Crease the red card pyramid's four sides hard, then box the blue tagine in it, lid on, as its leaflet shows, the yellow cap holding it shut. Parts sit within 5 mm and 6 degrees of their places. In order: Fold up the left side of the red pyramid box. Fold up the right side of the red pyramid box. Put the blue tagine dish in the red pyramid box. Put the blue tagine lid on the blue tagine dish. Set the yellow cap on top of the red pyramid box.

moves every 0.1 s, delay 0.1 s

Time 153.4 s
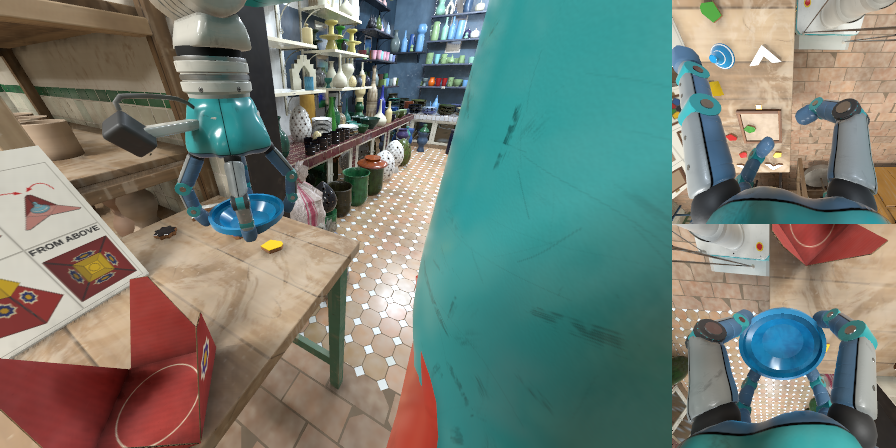C533 R471536314500600500468500595082t500450623i548500623m500546623r453500623e523464360 L412513206500600500597500526036t500525611i595500610m500475611r404500608e399461135 E440533

Ri485497499r515497499 B496435466
Ri485497499r515497499 B497435457
Ri484497498r515497498 B499433468
Ri484497498r515497498 B501432489
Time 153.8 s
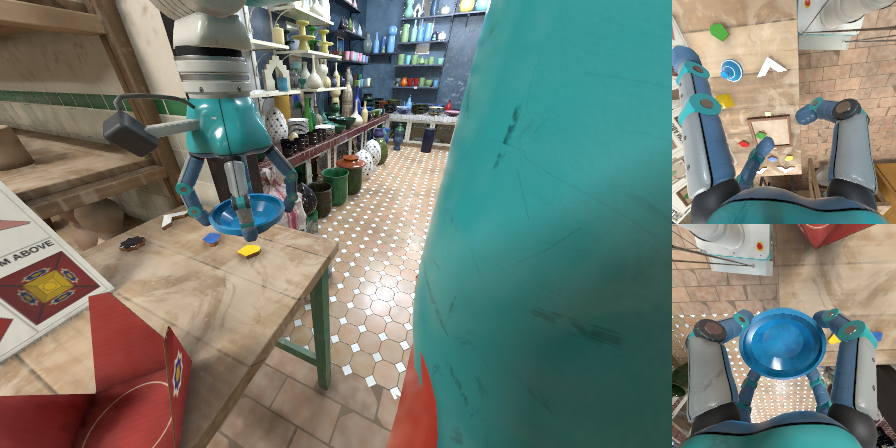C533 R471536314500600500468500595082t500450623i548500623m500546623r453500623e522464360 L412513206500600500597500526036t500525611i595500610m500475611r404500608e398461135 E440533

Ri484497499r515497498 L500499498 B502431495
Ri485497499r515497499
Ri485497499r515497499
Ri484497499r515497499
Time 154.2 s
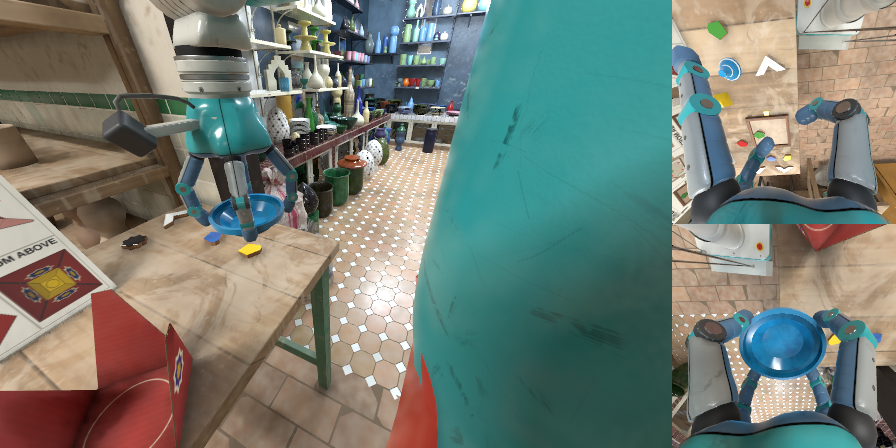C533 R471536314500600500468500595082t500450623i548500623m500546623r453500623e522464360 L412513206500600500597500526036t500525611i595500610m500475611r404500608e398461135 E440533

Ri484497498r515497498
Ri484497498r515497498
R499498498i485497498r515497498
Ri485497499r515497499 L502498497
